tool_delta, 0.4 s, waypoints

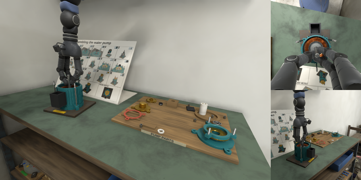R -299 165 626, -6 100 -6, -93 -4 37, 0, tips 0 -10 176, 15 14 179, -15 2 174. Base. Camera 303, 1 30 95, 100 -4 0

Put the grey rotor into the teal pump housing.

R500500503500500500501t500503498i500493497m500498500 B500500500
